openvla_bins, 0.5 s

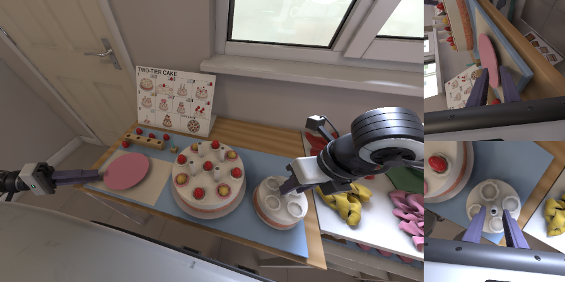R 228 137 404, -2 55 83, 99 -8 7, 36. L -453 134 545, 88 2 48, -35 71 61, 24. Base. Camera 548, 0 -66 -75

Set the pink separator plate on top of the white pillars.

128 128 128 128 128 128 72 140 128 138 128 128 128 48 128 128 128
